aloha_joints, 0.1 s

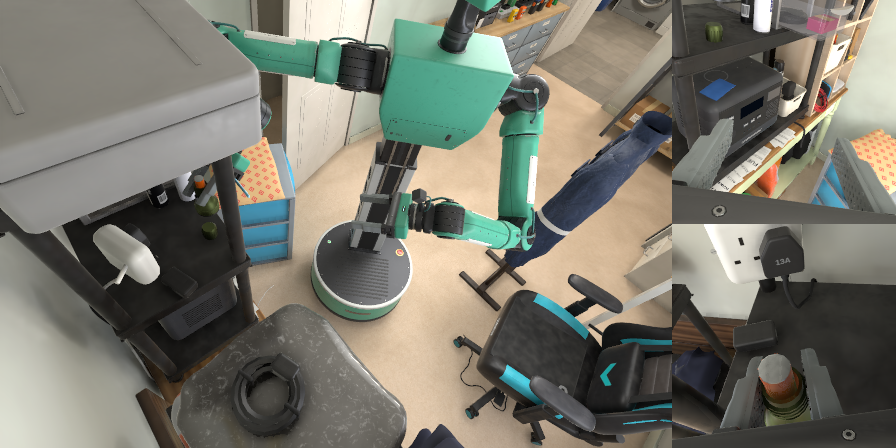R joints 122 85 -110 119 -132 73 65, 588 -545 1413, 73 -39 -56, -47 -88 1, 28. L joints 49 10 -50 103 -92 58 -34, 491 -185 1326, -16 -95 -28, -98 17 -2, 80. Torso joints 891. Camera 1043 -282 2021, -58 5 -81, -10 99 13
[0.855, 0.166, -0.876, 1.796, -1.602, 1.014, -0.602, 0.73, 2.131, 1.487, -1.928, 2.075, -2.307, 1.271, 1.140, 0.26, 0.891]

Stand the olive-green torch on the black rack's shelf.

[0.855, 0.167, -0.877, 1.798, -1.602, 1.014, -0.601, 0.73, 2.158, 1.404, -2.016, 1.988, -2.372, 1.353, 1.305, 0.00, 0.892]
